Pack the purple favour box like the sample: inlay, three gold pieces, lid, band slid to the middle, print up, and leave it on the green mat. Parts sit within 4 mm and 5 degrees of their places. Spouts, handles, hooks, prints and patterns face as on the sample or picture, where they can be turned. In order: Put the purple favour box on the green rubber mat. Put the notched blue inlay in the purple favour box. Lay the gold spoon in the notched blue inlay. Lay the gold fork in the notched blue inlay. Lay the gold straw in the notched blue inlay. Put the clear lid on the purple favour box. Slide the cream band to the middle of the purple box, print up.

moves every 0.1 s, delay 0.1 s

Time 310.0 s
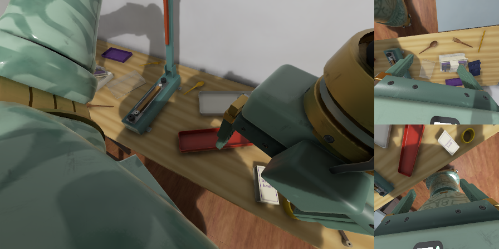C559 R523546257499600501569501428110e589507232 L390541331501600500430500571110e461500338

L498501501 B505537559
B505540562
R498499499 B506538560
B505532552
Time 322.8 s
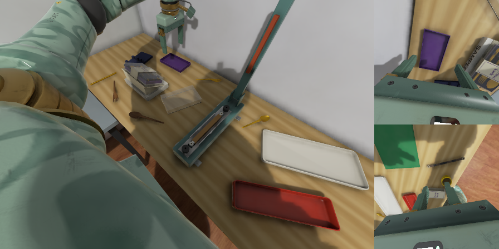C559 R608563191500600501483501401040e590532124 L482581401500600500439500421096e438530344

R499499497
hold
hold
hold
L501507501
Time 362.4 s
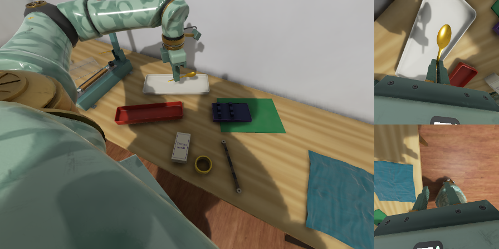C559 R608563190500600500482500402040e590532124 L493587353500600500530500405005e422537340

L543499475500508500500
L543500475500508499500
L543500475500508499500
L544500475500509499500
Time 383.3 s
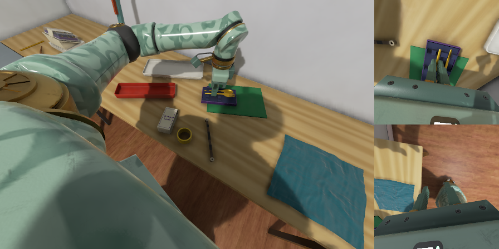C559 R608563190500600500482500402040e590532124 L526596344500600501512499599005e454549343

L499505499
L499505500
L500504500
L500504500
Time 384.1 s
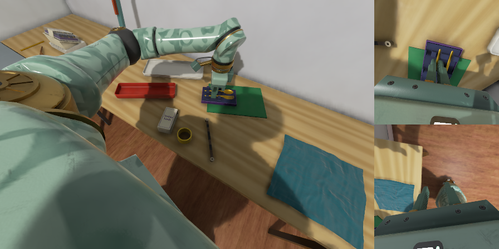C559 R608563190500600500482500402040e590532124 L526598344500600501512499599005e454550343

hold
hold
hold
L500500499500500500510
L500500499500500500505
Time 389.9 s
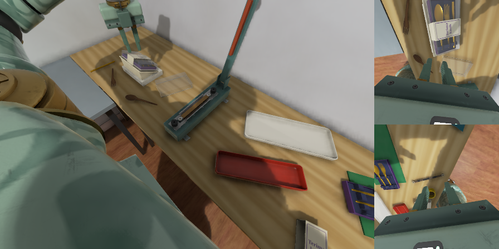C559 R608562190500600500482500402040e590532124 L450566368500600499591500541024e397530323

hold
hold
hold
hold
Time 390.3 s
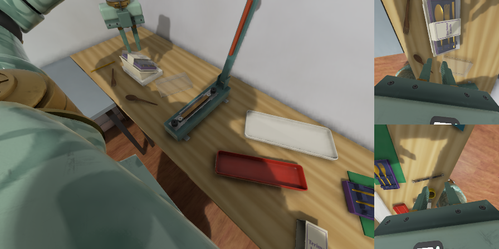C559 R608563190500600500482500402040e590532124 L450566368500600499591500541024e397530323

L492500503500504500500
L483501506500508500500
L474502510500512500500
L467503512500516500500
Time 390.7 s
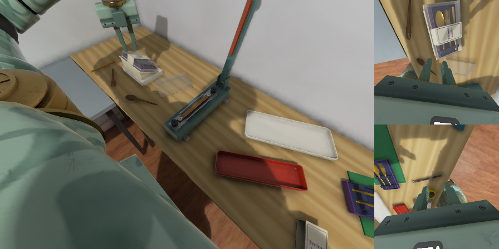C559 R608563190500600500482500402040e590532124 L443566371500600499595500530024e395529321

L463504514500518499500
L462504515500518499500
L461503515500518500500
L462503514501519500500
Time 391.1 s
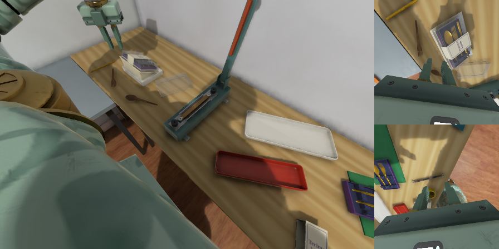C559 R608563190500600500482500402040e590532124 L426568377500600499600500503024e391527317

L462504514501519500500
L463506514500518500500e498500497
L465509514500518500500e500502500
L467513513501519500500e500502501
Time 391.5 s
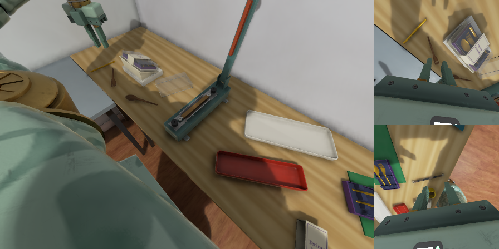C559 R608562190500600500482500402040e590532124 L410571383500600499597499475024e390527315

L470518511501519500500
L473522510500519500500
L475528510500519500500
L478531509501518500500
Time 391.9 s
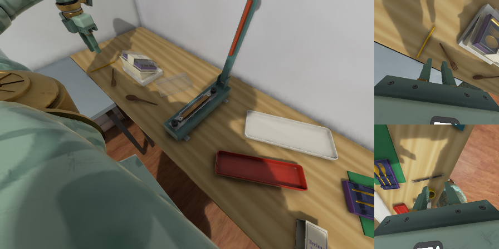C559 R608563190500600500482500402040e590532124 L397582388501600499585499448024e391528317

L479531507501518500500
L481529507500516500500
L486522506500512500500
L490515503501509500500
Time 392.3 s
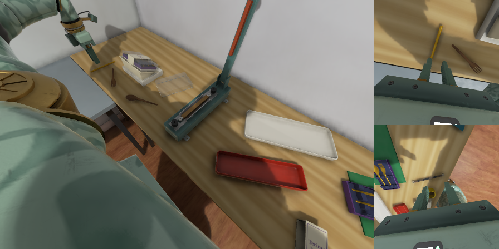C559 R608563190500600500482500402040e590532124 L389594391500600499570499429024e394530320

L495507501
hold
hold
hold
hold
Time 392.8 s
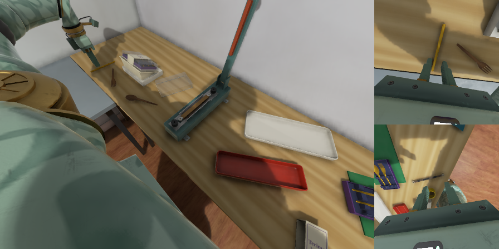C559 R608563190500600500482500402040e590532124 L388596391500600500568500426024e394531320

L498506500500500500496
L496513500
L497514500500501500495
L499511500
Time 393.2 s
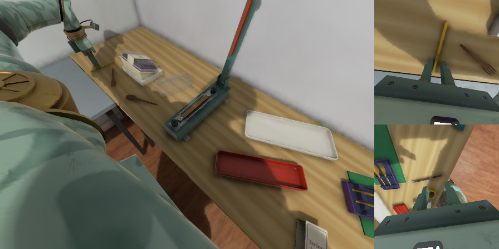C559 R608563190500600500482500402040e590532124 L387601391500600500567500426015e395531321

L499506500
hold
hold
L500499499500500500495
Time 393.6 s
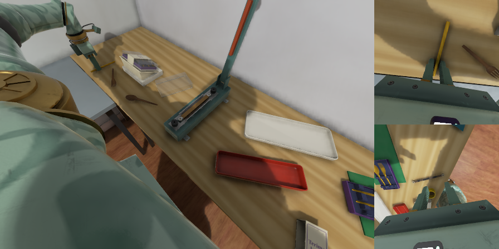C559 R608563190500600500482500402040e590532124 L387602392500600500567500426015e395532322

hold
L500499500500500500497
hold
L500500500500500500497
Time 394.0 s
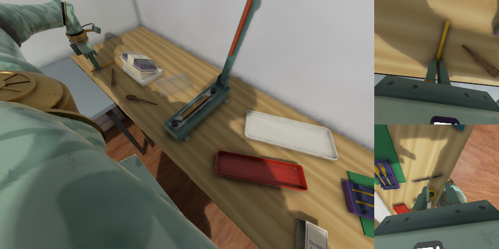C559 R608563190500600500482500402040e590532124 L387602392500600500567500426006e395532322

hold
hold
L500499499500500500505
hold
hold
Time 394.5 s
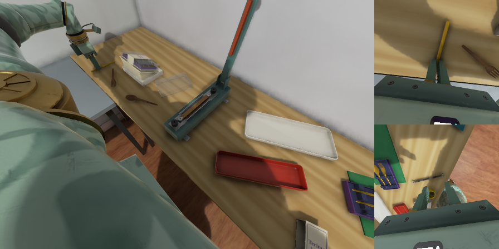C559 R608563190500600500482500402040e590532124 L387602391500600500567500426006e395532322

L499500500
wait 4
L500500500
hold
hold
L500490500
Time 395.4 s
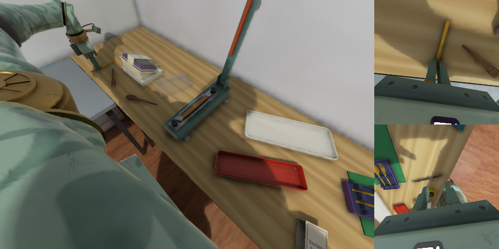C559 R608563190500600500482500402040e590532124 L387602392500600500567500426006e395532322

L501479499
L506466496500502500500
L512458493500504500500e490494490
L517455490500505500500
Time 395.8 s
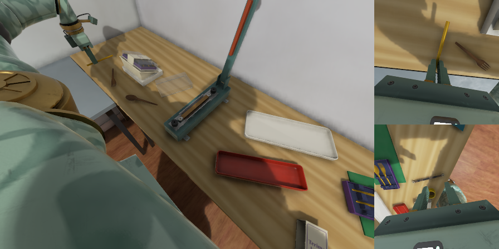C559 R608563190500600500482500402040e590532124 L390589390500600500565500424006e392529318

L521456488500505500500
L527461484499506500500
L534470480499506500500
L540482476499506499500e493497490
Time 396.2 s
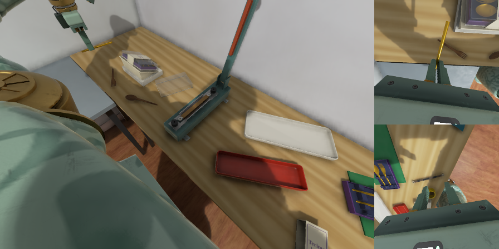C559 R608562190500600500482500402040e590532124 L402572383499600501558501418006e388525313

L544491474499505499500e494501492
L546496473499505499500e496503495
L545499473499505499500
L545501473499505499500
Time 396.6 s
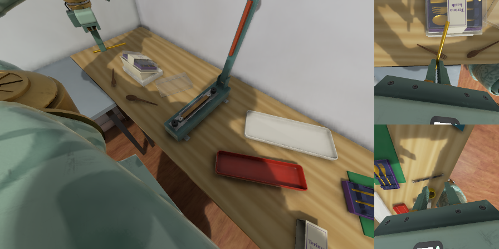C559 R608563190500600500482500402040e590532124 L422570372499600501551501414006e386526311

L546500473499506499500
L546500473499506500500
L545500473499505500500
L545500473500505499500e511509515
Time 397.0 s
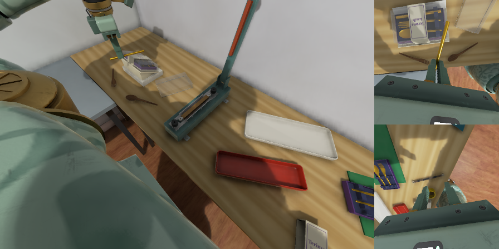C559 R608563190500600500482500402040e590532124 L442569361499600501544501410006e389526314

L546500472500505499500
L546501473499505499500
L546502473499506499500
L546504473499506500500
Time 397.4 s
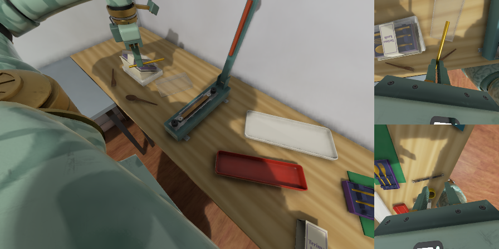C559 R608563190500600500482500402040e590532124 L462570349500600501536501407006e397529323

L544505473499505500500
L543507474500505499500
L540508476500505499500
L530506482
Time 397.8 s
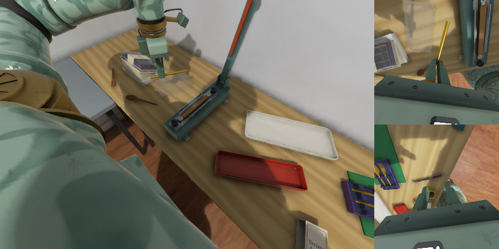C559 R608563190500600500482500402040e590532124 L481573339499600501529501404006e411533334

L519504488499502500500
L509502494
L503501498
L500500499500500499500
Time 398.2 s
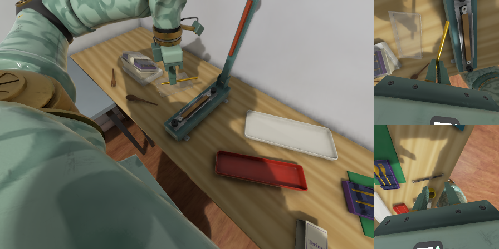C559 R608563190500600500482500402040e590532124 L487574336499600500527500404006e417534337

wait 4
L499499500
hold
L500499500
L500499500
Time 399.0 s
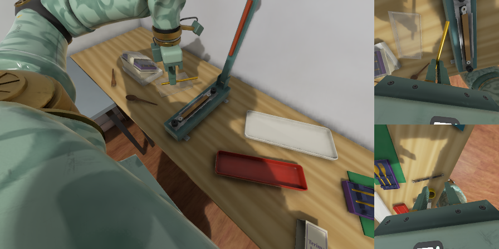C559 R608563190500600500482500402040e590532124 L487574336500600500527500404006e416534337

hold
hold
B500497499
B502488497
B504475494
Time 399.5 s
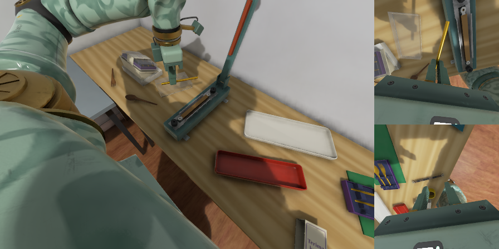C560 R608562190500600500482500402040e591532124 L487574336500600500527500404006e417534337

B506463491
B508453488
B509445486
B509441486
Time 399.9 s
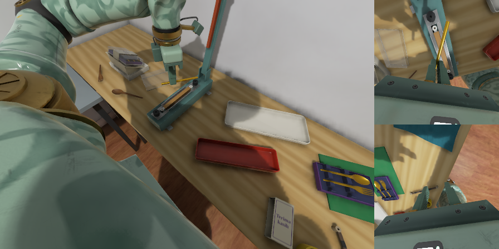C559 R608563190500600500482500402040e590532124 L487574336500600500527500404006e416534337

B509440485
B509443485
B508447487
B507453489
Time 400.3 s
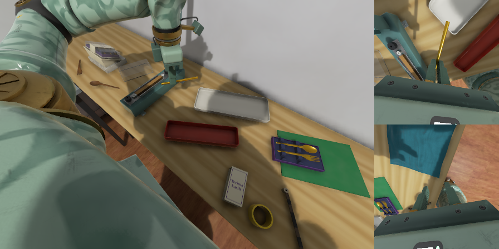C559 R608563190500600500482500402040e590532124 L487574336500600500527500404006e416534337

B506464491
B504475493
B502488497
hold
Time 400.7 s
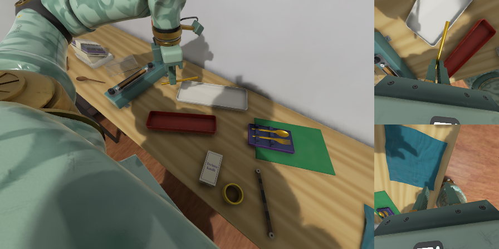C559 R608563190500600500482500402040e589532124 L486574336500600500527500404006e416534338

hold
hold
hold
hold
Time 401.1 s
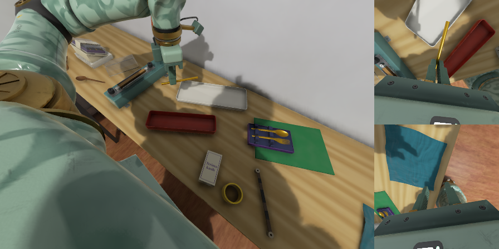C559 R608563190500600500482500402040e590532124 L487574336500600500527500404006e416534337

hold
L508501494500502500500
L518503488500503500500
L530506482500505500500
